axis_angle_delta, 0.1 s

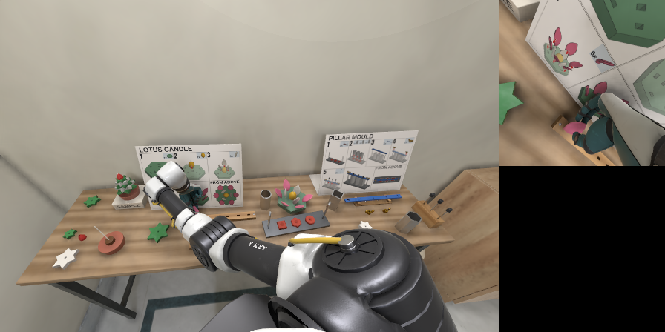R 557 -188 58, -49 6 -87, 74 -50 -45, 19, tips 15 30 124, 23 64 125, 7 63 126, -10 40 66, -21 39 60. Base. Head -42 42. Camera 55 -58 728, 55 -49 -67, -66 -75 0

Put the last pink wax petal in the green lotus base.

position: 0.0 0.0 0.0; gripper: 1.7; thumb: 0.0 0.3 0.0; index: 0.0 -0.2 0.0; middle: 0.0 -0.3 0.0; ring: 0.0 0.0 0.0; little: 0.0 0.0 0.0
base: 0.0 0.0 0.0
head: 0.2 0.0
